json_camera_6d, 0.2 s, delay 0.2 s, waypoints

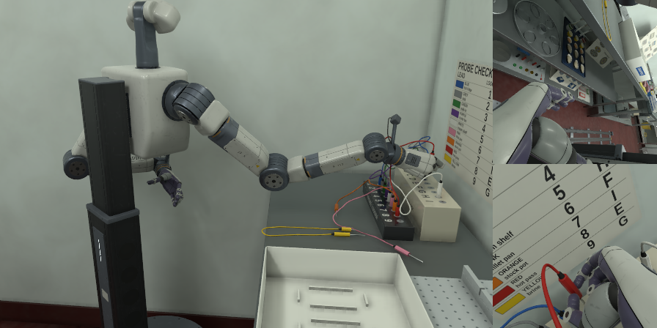R 588 2 1351, 64 19 75, 70 27 -66, 2, tips 17 34 106, 18 57 108, 7 45 63, -10 44 55, -22 42 51. L -302 97 1556, -24 33 -91, -87 -50 5, 96, tips 15 12 123, 21 -106 124, 4 -106 125, -13 -107 122, -28 -104 102. Base. Camera 591, 1 -95 -31
{"right": {"position": [0.588, 0.002, 1.351], "rotation": [0.327, -0.944, -0.044, 0.698, 0.273, -0.662], "gripper": 0.002, "thumb": [0.017, 0.034, 0.106], "index": [0.018, 0.057, 0.108], "middle": [0.007, 0.045, 0.063], "ring": [-0.010, 0.044, 0.055], "little": [-0.022, 0.042, 0.051]}, "left": {"position": [-0.302, 0.097, 1.556], "rotation": [0.440, -0.800, -0.408, -0.865, -0.499, 0.046], "gripper": 0.096, "thumb": [0.015, 0.012, 0.123], "index": [0.021, -0.106, 0.124], "middle": [0.004, -0.106, 0.125], "ring": [-0.013, -0.107, 0.122], "little": [-0.028, -0.104, 0.102]}, "base": [0.000, 0.000, 0.000]}

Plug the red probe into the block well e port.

{"right": {"position": [0.589, 0.005, 1.352], "rotation": [0.276, -0.961, -0.002, 0.699, 0.202, -0.686], "gripper": 0.000, "thumb": [0.018, 0.044, 0.101], "index": [0.020, 0.047, 0.102], "middle": [0.007, 0.045, 0.062], "ring": [-0.010, 0.043, 0.056], "little": [-0.021, 0.042, 0.051]}, "left": {"position": [-0.302, 0.097, 1.556], "rotation": [0.443, -0.796, -0.412, -0.864, -0.502, 0.042], "gripper": 0.096, "thumb": [0.015, 0.012, 0.123], "index": [0.021, -0.106, 0.124], "middle": [0.004, -0.106, 0.125], "ring": [-0.013, -0.107, 0.122], "little": [-0.028, -0.104, 0.102]}, "base": [0.000, 0.000, 0.000]}
